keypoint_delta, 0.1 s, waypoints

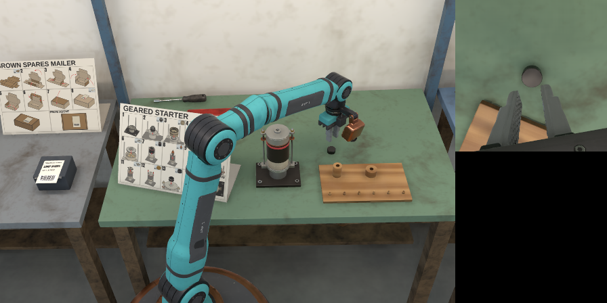R 296 1310 1459, 0 100 0, 78 0 62, 24. Base. Camera 1391, -5 68 73, 100 7 0

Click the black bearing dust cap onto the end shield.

R501511500500501501500501501 B501501500
